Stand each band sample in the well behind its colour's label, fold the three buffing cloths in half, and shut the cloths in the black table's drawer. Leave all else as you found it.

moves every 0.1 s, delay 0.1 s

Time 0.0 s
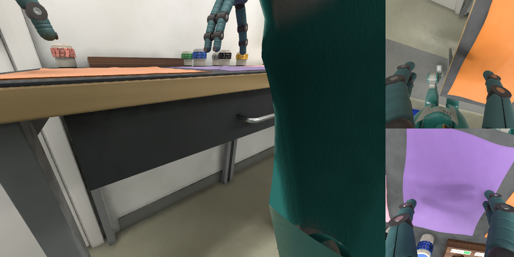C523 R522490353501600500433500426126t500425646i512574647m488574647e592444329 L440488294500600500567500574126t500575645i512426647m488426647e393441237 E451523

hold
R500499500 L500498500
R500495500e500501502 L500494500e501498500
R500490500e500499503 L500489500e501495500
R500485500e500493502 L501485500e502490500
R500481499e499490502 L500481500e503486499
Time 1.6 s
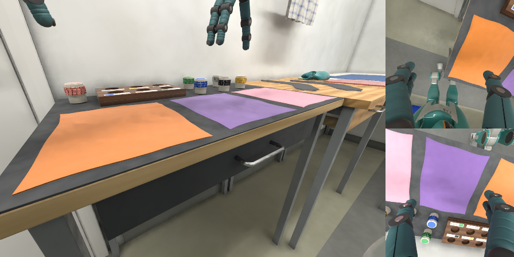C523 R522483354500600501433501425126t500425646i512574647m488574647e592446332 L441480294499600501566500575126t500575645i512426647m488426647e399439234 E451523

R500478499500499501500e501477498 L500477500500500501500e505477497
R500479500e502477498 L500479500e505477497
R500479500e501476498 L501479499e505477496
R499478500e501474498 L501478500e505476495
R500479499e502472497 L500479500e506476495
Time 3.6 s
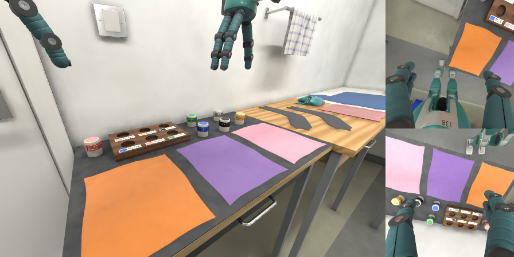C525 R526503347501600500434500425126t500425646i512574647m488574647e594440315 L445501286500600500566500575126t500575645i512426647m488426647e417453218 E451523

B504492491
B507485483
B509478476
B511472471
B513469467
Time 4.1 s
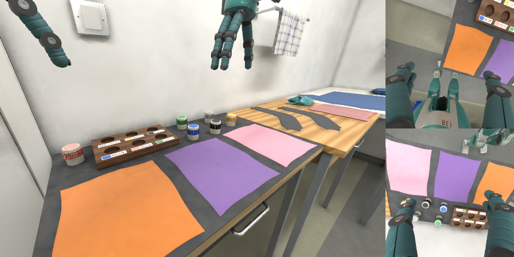C523 R528498352501600500433501426126t500425646i512574647m488574647e594435319 L446495292500600500567500575126t500575645i512426647m488426647e417448222 E451523

B514467464
B514466463
B514466464
B513468466
B511472470
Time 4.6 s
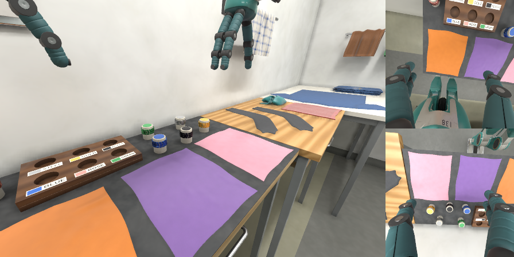C523 R530503353501600500434500425126t500425646i512574647m488574647e596441320 L449500292500600500566500575126t500575645i512426647m488426647e420453221 E451523

B509478476
B507484482
B505491489
hold
hold
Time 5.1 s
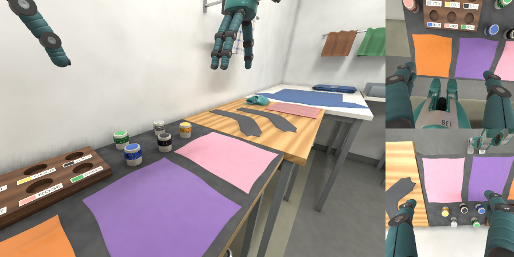C524 R529500349500600500434500425126t500425646i512574647m488574647e597438317 L448497288500600500565501576126t500575645i512426647m488426647e420450219 E451523

hold
hold
hold
hold
hold
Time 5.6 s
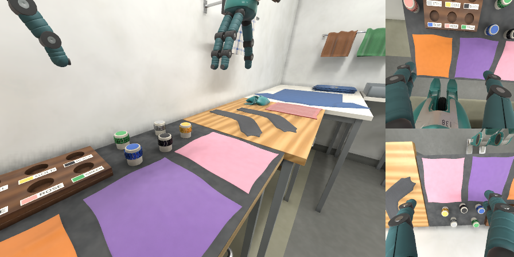C524 R529500349501600500434500425126t500425646i512574647m488574647e597438318 L448497288500600500565500576126t500575645i512426647m488426647e421450220 E451523

hold
R500502500 L500502500
R499510501499500499500e498508505 L499511501499500499500e494511504
R499520501498500498500e499529513 L499522501498500498500e487524509
R498527501e503557521 L498529501e482534511
R498527501500499500500e507576523 L499525501e483532509
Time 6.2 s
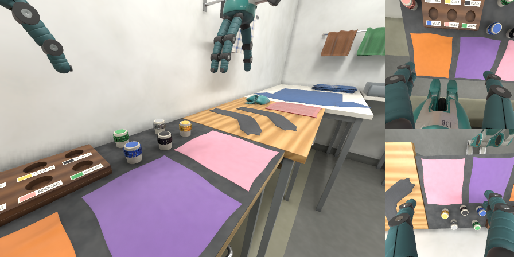C523 R529505349503600498434500425126t500425646i512574647m488574647e597447323 L448504288502600497565500576126t500575645i512426647m488426647e416458223 E451523

R500522500e503577520 L501520500e486528508
R501519499e498570516 L501518499e488527508
R501517500501500500500e497559511 L501516499e491526507
R501516500501500501500e497546508 L501514499501500501500e493524506
R501513500e497534505 L501512500e494520505
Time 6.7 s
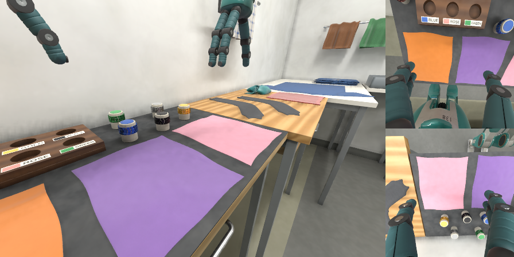C524 R524499351502600498435500424126t500425646i512574647m488574647e592461332 L443497289502600498565500576126t500575645i512426647m488426647e406454227 E451523

R501512500501501500500e496532505 L501511500e495520506
R501506500e495526505 L500506499500500501500e497516505
R500500500501500501500e498512502 L500499499501500501500
hold
R500501499 L500501500
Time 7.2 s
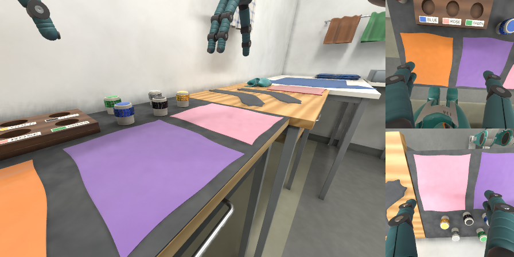C524 R524491351500600500435500424126t500425646i512574647m488574647e590464334 L444489289500600500565500576126t500575645i512426647m488426647e404450229 E451523

hold
hold
E507501
E529505
E562510
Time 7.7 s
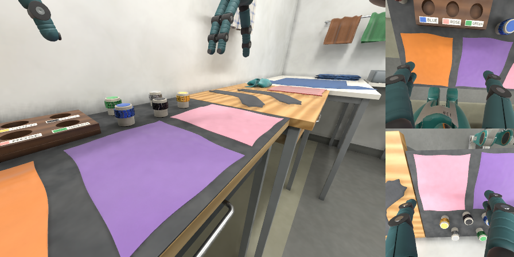C524 R524492351500600500435500424126t500425646i512574647m488574647e591465334 L444490289500600500565500576126t500575645i512426647m488426647e404451229 E452523

E592514
E607517
E602516
E577512
hold
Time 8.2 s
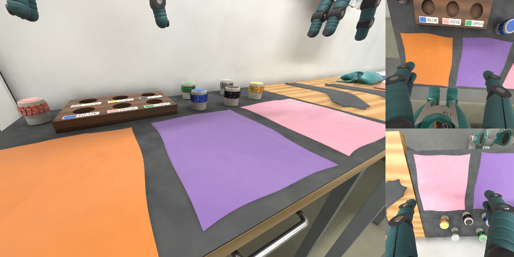C527 R568491334501600500411500455126t500425646i512574647m488574647e623463293 L470488308500600500589500545126t500575645i512426647m488426647e411449268 E477527

hold
hold
hold
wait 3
R500500501
R501502504501501501500
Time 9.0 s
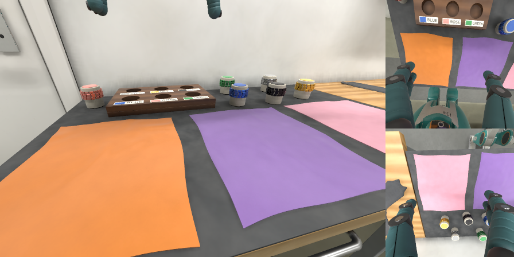C529 R589488316501600500403500475126t500425646i512574647m488574647e634460265 L488485311500600500597500526126t500575645i512426647m488426647e421446284 E486529

R501504511502502502500e499506504
R502506519504502503500e498510506
R502508527506503503500e497514509 Le501503501
R502511533507504504500e494517513
R500512539508504504500e493516514
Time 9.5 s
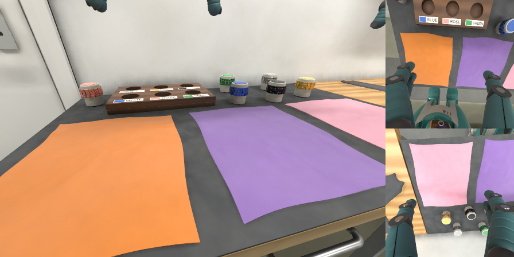C529 R586493326497600505402498479126t500425646i512574647m488574647e629467268 L484488314500600500597500525126t500575645i512426647m488426647e417450288 E486529

R499516542508504503500e490519518
R497515544508503502500e488520520
R494515544508502502500e486518522
R492513542508501501500e485514522
R491511538508501499500e485510521
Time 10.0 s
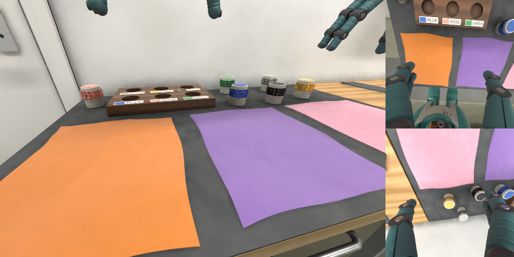C529 R589498347492598519401495484126t500425646i512574647m488574647e628473278 L488485311500600500597500526126t500575645i512426647m488426647e421447285 E486529

R490508533507500498500e486507518
R491507527505500498500e488506515
R493504519504500499500
R496502510503500499500
R498500504
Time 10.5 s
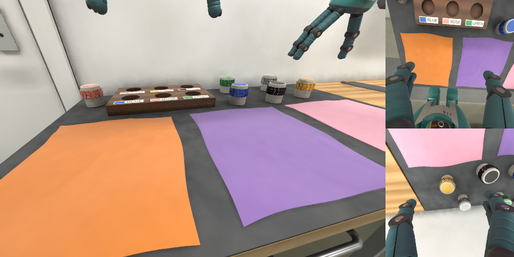C529 R582506365495595529401499485126t500425646i512574647m488574647e616481288 L484489314500600500597500525126t500575645i512426647m488426647e417450288 E486529

hold
R500500500
L500500500
Rt500504500i500496500m500496500 Lt500496500i500504500m500504500
Rt500512500i500488500m500488500 L499501501500498500500t500488500i500512500m500512500e497495498
L497501502500496499500t500488500i500512500m500512500e495492497
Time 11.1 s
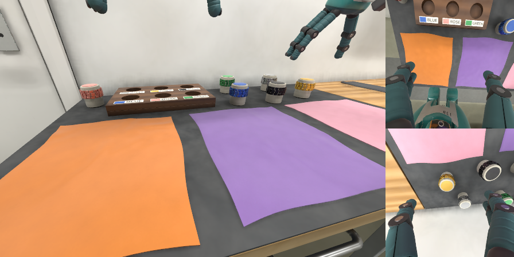C529 R581505366495595531401500485126t500426646i512573647m488573647e616481288 L484489314500600500597500525126t500574646i512427647m488427647e417450288 E486529

R500501500t500510499i500490499m500490499 L493502504500493499500t500490500i500511500m500511500e492492496
R500502500t500507499i500490499m500490499 L490504506500489498500t500493500i500511500m500511500e489497496
R500502501t500506500i500489500m500489500 L489505507499486498500t500494500i500511500m500511500e488501496
Rt500506500i500488500m500488500 L487505507499485497500t500495500i500511500m500511500
R500501501t500506500i500488500m500488500 L487505508500484497500t500494500i500511500m500511500
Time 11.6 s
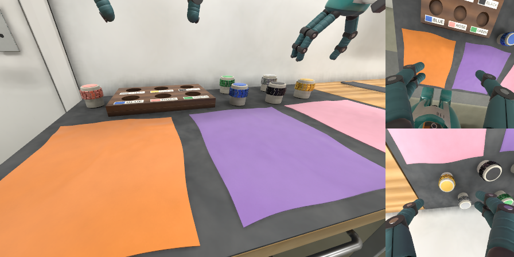C529 R581506366495595531401500485096t500441645i512555646m488555646e616481288 L480490316502600500591498541096t500559646i512446647m488446647e412448286 E486529

Rt500507500i500495500m500495500 L486506509500484497500t500493500i500504500m500504500
R500502500t500508500i500495500m500495500 L486505508499484498500t500492500i500504500m500504500
R500502500t500509500 L486505508499484498500t500491500i500503500m500503500
R500502501t500501500i500496500m500496500 L487506508500484497500t500500499
Rt500510500i500488499m500488499 L487506509500484497500t500490499i500512499m500512499
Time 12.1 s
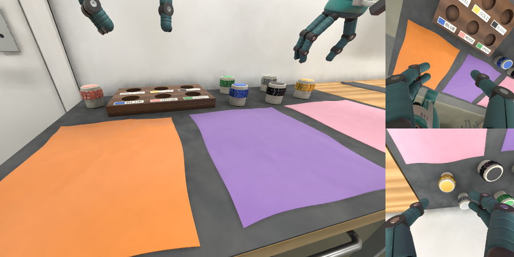C529 R584503365495595531401500484075t500452645i512544646m488544646e620478287 L477489318507600500574494567076t500549646i512455647m488455647e410447280 E486529

R499501500t500503500i500499500m500499500 L487505509500484497500t500498500i500501500m500501500
R499501500t500507500i500496500m500496500 L486505508500484498500t500501500i500499500m500499500
R500502501t500499500i500506501m500506501 L486505508500484498500t500501500
Ri500504500m500504500 L487505508499484497500
R500502500 L487506508499484497500
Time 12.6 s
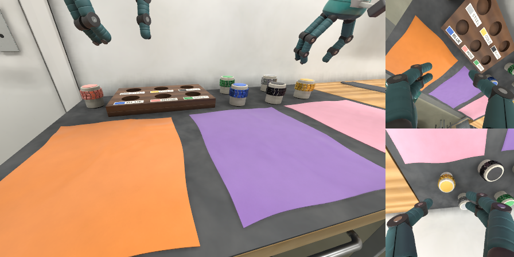C529 R584504366495595531401500484064t500458646i512539647m488539647e620478287 L469492323512599503550491586070t500546646i512458647m488458647e403449277 E486529

R500502500500499500500 L487505508500484497500
Rt500499500 L486505508500484497500
R500501501 L486505508500484498500
L487505509500484498500
R499502501 L487505508500484497500
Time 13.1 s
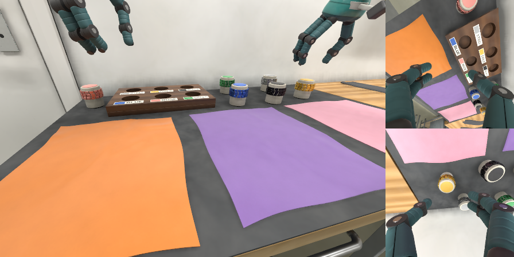C529 R584505366495595531401500483069t500456646i512543646m488543646e620478287 L462495327516598507521490597070t500545645i512458647m488458647e398451274 E486529

L487506508499484497500
R500501500 L487506508499485497500
R500501500 L486505508500484498500
R500502501 L487505508500484498500
R500502501 L487506508500484497500
